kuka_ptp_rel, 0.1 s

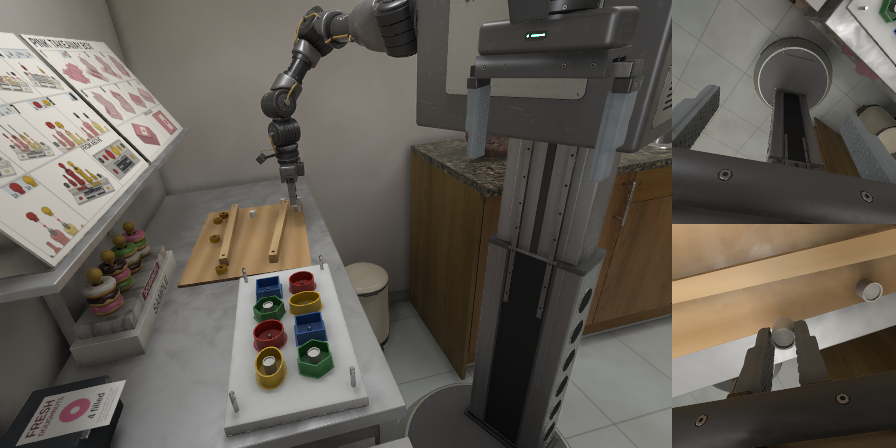R joints 65 103 -113 108 -43 -8 -54, 174 -629 95, 1 0 -100, -57 -82 0, 20. L joints 139 17 -115 144 -48 21 -146, 320 138 396, 0 0 -100, 0 -100 0, 110. Torso joints 895. Base. Camera 681 302 506, -52 -73 -44, -79 61 -8

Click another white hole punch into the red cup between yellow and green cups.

R: PTP_REL {A1 0.12, A2 -1.86, A3 1.25, A4 2.39, A5 -1.80, A6 -2.00, A7 3.88}
R: GRIP(0.0)
L: PTP_REL {A1 0.08, A2 0.00, A3 0.07, A4 0.16, A5 0.05, A6 -0.03, A7 0.18}
